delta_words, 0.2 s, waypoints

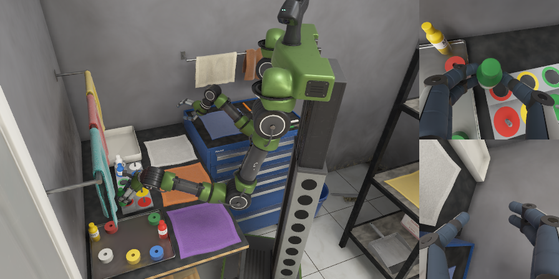R -148 873 1512, -86 37 35, -35 -93 14, 60, tips 0 -39 146, 12 38 147, -12 38 147. L -380 986 969, -70 71 -5, -6 1 100, 29, tips 0 24 145, 12 -22 146, -12 -22 147. Base. Camera 1104, 0 58 82, 100 0 0

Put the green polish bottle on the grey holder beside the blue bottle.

R up 1 tipaway 0 close 1t500501500i500500500m500500500 L left 10 away 60 tipaway 1 cw 2 close 14t500488497i500509498m500510498 B500500500
